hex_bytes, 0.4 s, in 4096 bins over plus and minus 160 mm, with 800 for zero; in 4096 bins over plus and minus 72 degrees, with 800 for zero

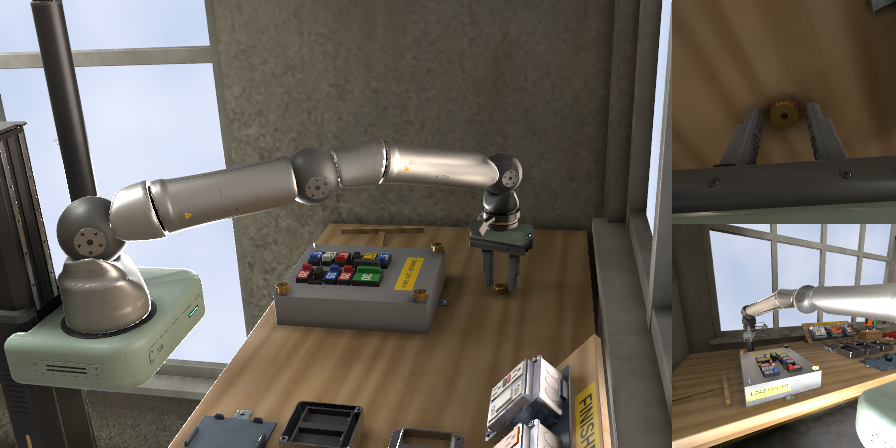R 276 678 1400, 0 100 0, -82 0 57, 39. Camera 703, -3 36 93, 100 7 0

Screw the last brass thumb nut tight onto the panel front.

8037FD874800800800A54
